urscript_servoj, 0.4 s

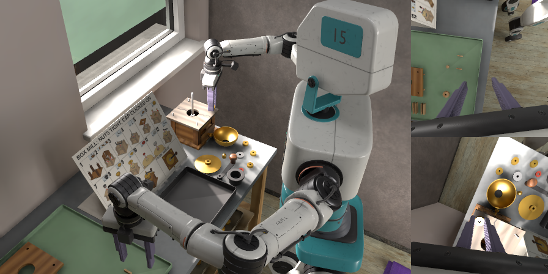R joints 84 68 -84 93 -92 91 -154, 466 -415 134, 0 0 -100, 3 100 0, 24. L joints 124 62 -121 91 -75 90 -67, 470 400 227, 0 0 -100, -100 3 0, 64. Torso joints 377. Base. Camera 137 1009 1215, 18 -74 -65, -97 -24 0
servoj([1.4734, 1.1875, -1.4716, 1.6168, -1.6076, 1.5804, -2.6876]) # right
rq_move(208) # right
servoj([2.1631, 1.0795, -2.1110, 1.5816, -1.3030, 1.5654, -1.1716]) # left
rq_move(128) # left
set_torso([0.377])
set_base([0.000, 0.000, 0.0000])

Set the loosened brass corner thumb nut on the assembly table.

servoj([1.4944, 1.1873, -1.4584, 1.6168, -1.5983, 1.6129, -2.6854]) # right
rq_move(255) # right
set_base([0.000, 0.000, 0.0002])
